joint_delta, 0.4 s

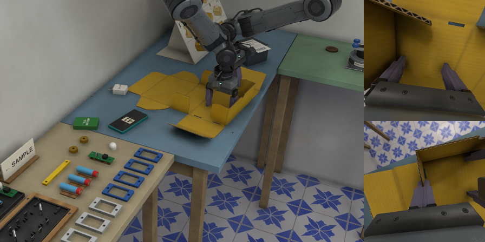R joints -1 5 -17 69 -21 -82 15, 305 -176 55, -26 -10 -96, -37 93 0, 3. L joints 29 -6 -95 44 -39 -40 55, 259 -57 15, 0 0 -100, 93 37 0, 85. Torso joints 773. Base. Camera -846 955 913, 67 -51 -54, -58 -81 4

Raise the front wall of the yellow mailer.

R508500489478508507504529 L496496491486510510488501 T499 B500500500
